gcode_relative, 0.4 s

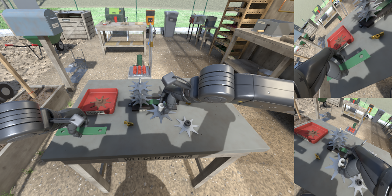R 451 -79 129, -2 34 -94, 100 8 0, 12, tips 15 28 124, 15 65 125, 7 44 64, -10 40 57, -21 41 52. L 412 239 63, 0 0 -100, -100 0 0, 25, tips 15 -26 125, 25 -66 126, 6 -66 126, -10 -43 56, -22 -42 51. Base. Head -3 34. Camera 150 -3 453, 75 -4 -66, -5 -100 1

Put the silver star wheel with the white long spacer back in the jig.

T1 G91 G1 X43.7 Y-17.5 Z67.8 A-0.1 B0.0 C1.5 S0.0
T1 M100 (ring) -0.6 1.2 -1.0
T1 M100 (little) -0.4 0.9 -0.6
T2 G91 G1 X-0.3 Y0.0 Z0.2 A0.0 B0.0 C0.0 S9.9
